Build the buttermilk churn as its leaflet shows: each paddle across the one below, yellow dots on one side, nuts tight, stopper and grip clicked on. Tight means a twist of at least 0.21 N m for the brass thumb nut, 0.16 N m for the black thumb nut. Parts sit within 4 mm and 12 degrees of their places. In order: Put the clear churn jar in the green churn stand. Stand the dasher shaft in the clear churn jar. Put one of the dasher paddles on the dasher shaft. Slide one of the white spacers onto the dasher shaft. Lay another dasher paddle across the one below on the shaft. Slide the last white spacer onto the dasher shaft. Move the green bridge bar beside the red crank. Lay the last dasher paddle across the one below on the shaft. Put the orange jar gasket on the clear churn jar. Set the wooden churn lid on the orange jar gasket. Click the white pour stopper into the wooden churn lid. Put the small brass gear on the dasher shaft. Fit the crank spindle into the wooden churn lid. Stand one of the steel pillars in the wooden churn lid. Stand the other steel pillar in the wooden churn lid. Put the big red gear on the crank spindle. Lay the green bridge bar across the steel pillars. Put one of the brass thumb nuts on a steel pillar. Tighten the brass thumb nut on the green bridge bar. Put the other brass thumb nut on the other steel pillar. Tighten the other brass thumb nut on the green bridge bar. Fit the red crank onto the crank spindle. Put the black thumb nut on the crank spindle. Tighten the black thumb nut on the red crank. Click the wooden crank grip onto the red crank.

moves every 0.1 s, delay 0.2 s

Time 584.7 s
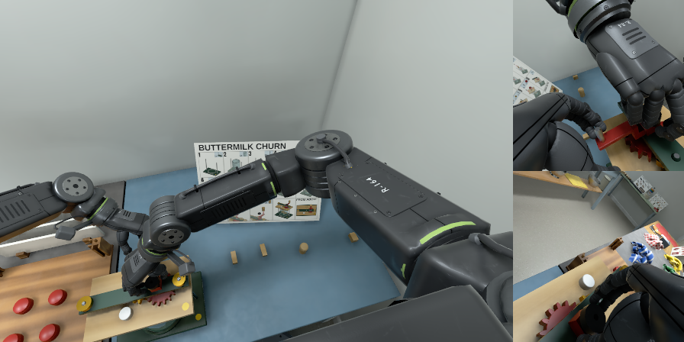C551 R443643286500600500418500443027t513519605i520559606m506558605r492533555l482532550e531581318 L435642302511588454403500476040t512487604i520435606m506434605r492467555l482467550e383570259

Rt501507498i499496499m500498499
R501499499500501500500t502520494i498490497m499492497r500501498l500500498
R501499499500512500500t503531487i497485494m499487494r500500497l501500498
R501500499500532500500t503531487i498484494m499487494e514515497
R502500499500551500500i498482494m500486494r500500498l501500498
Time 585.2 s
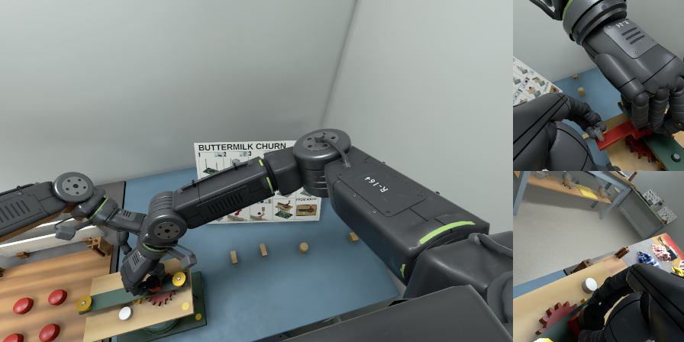C551 R443643286500600500417500444021t512522604i520556606m505555605r492534554l482532549e531580318 L435642302511588454403500476040t512487604i520435606m506435605r492467555l482467550e382570259

R502499498500562501500t505529488r500500498
R501498499501555502500t507528489i497483494r500500498l500500498 Lm499500500
R500498500501536502500t508526490i497485495m499487494r500500498l500500498
Rt508523492i497487496m499488496r500500498
Rt508521493i497488496m499490496r500500498l500500498
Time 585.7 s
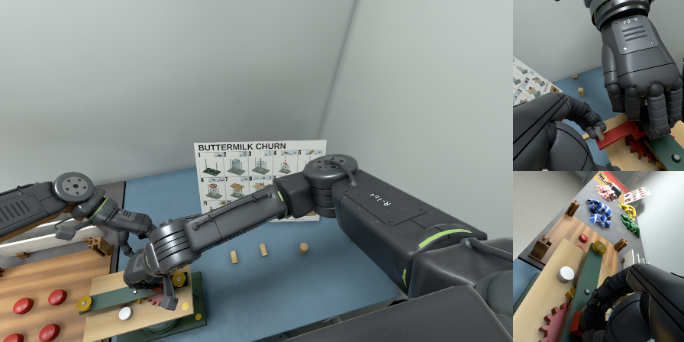C551 R443643286500600500401500510020t509522604i521555605m506555605r492534551l483532546e536594313 L435642302511588454403500476040t512487604i520435606m505434605r492467555l482467550e382570259

Rt507519494i498489496m499491496r499501498l500501498
Rt506518495i498489497m499492497
Rt504514497i499492498m499494498
Rt501505499i499497499m500498499r500499500l500499501
R501499499500499500500t499500500i500501500m501501500r501499501l500499501 Lm500501500
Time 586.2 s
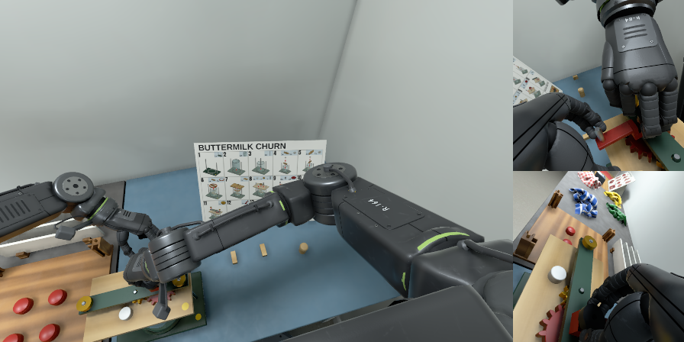C551 R443643286500600500401500515021t512521604i521556606m505554605r491534548l482533544e536595312 L435642302511588454403500476040t512487604i520435606m505434605r492467555l482467550e382570259

Rt500499500m501502500
R501499499500495500500t500499500i500502500m500502500
R501500498500477500500t500498500i500502500m500502500
R502500498500457500500t501495500i500506500m500505500r500500501l500500501 Lm501500500
R502500499499442500500t501494500i499506500m500506500r499500503
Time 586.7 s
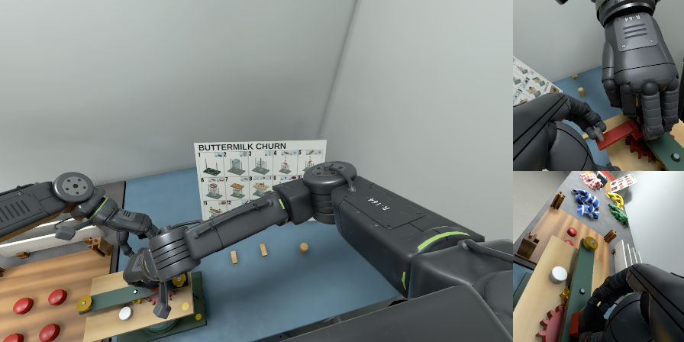C551 R443643286500600500401500511026t511519605i521557606m506557605r492533549l482532545e536594312 L435642302511588454403500476040t512487604i520435606m505435605r492467555l482467550e382570259

R501498502499440501500t502504500i499494499m500497500r499500506l500500505
R499497502499457502500t501507500i499492499
R499497501499477502500
Rt500501500i500499500 Lm499500500
R502498499500499500500t501513497i499494499m499495498r500500499l501501500
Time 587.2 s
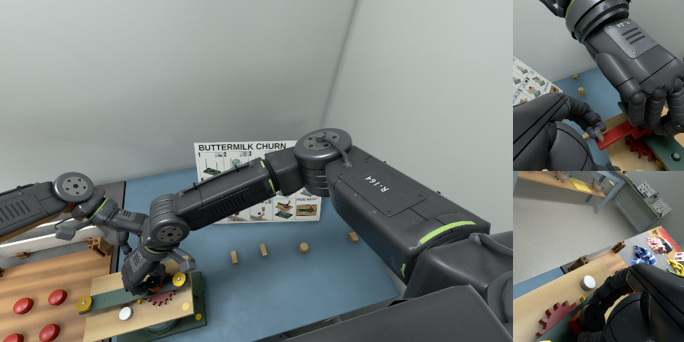C552 R443643286500600500418500442025t513519605i520556605m506556605r491533555l482532550e531580318 L435642302511588454403500476040t512487604i520435606m506435605r492467555l482467550e383570259

R502499499500501500500t502526491i499488496m499490495r500500498l501501498
R501499499500505500500t503530489i498485495m499488494
R501500499500522500500t502522492i499488496m500491496r500500497e511514497
R502500499500542499500t502523492i498486495m500490496l500500498
R502499498500557500500m500489496r500500498e519540485
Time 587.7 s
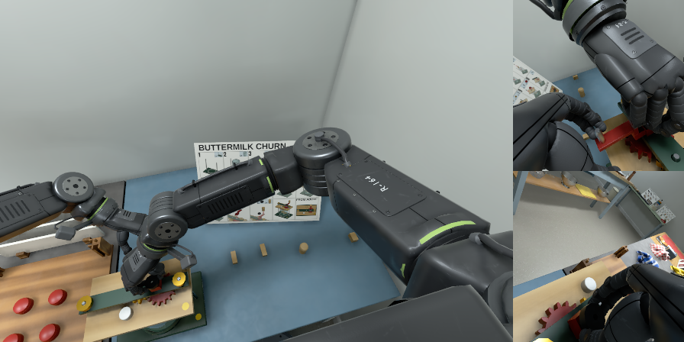C551 R443643286500600500417500444021t512522604i520556605m505555604r492534553l482533548e531580318 L435642302511588454403500476040t512487604i520435606m505435605r492467555l482467550e382570259

R501498499500561501500t504526491i498486496m499488496r500500498l500500498
R500498499501546502500t506528489i498485495m499488495r500500498l500500498
R500498500501526502500m499487495r500500498 Lm501500500
Rt506526490m500488495r500501498l500501498
Rt506525491i497486495r500501498
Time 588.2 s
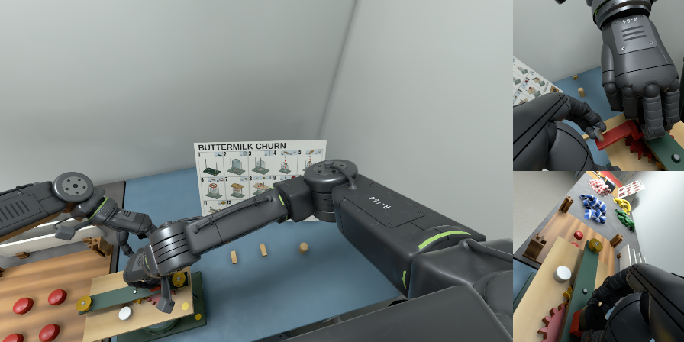C551 R443643286500600500401500512020t510522604i521555605m505555605r492533550l482533545e536595312 L435642302511588454403500476040t512487604i520435606m505434605r492467555l482467550e382570259

Rt506522493i497488496m500490496l500501498
Rt506523492r500501499
Rt503512497i499493498m499495498 Lm499500500
Rt499500500i501500500m500499500r500500501l500500501
R501499498500499501500t499499500i501501500m500501500
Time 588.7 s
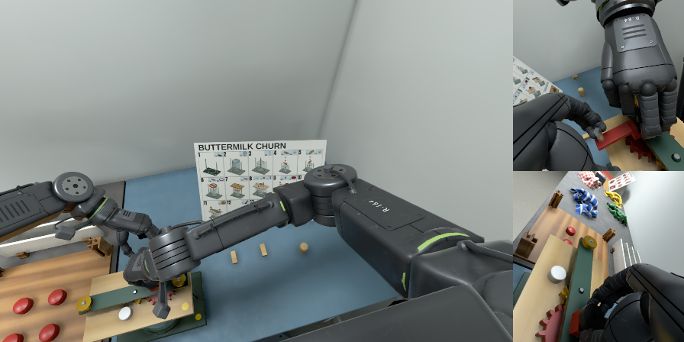C551 R443643286500600500401500514021t511521604i521555605m505555605r492535548l482535543e536595312 L435642302511588454403500476040t512487604i520435606m506434605r492467555l482467550e382570259

Rt499499500i500502500m500502500
R501499499500487500500t500499500i500502500m500502500
R502500499500467499500t500498500i500503500m500503500
R502500499500448499500t501495500i500506500m500507500r500500502l501499502
R501499501499438500500t502496500i499505500m500506500r500500503l501499503
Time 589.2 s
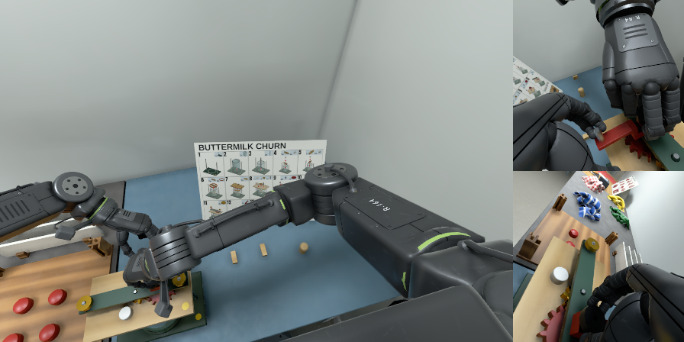C551 R443643286500600500400500500027t510518604i521558606m505558605r492534549l481535544e536592314 L435642302511588454403500476040t512487604i520435606m505434605r492467555l482467550e382570259

R500497502499447501500t502507500i499494500m500495500r500499506l501498506
R499496502499467502500t501507500i499494500m500495500
R500497500499486502500i499494500m500495500
R501498499499497501500t500501500m500497500
R501499499t501514497i499492498m500494498r500501499l500501499
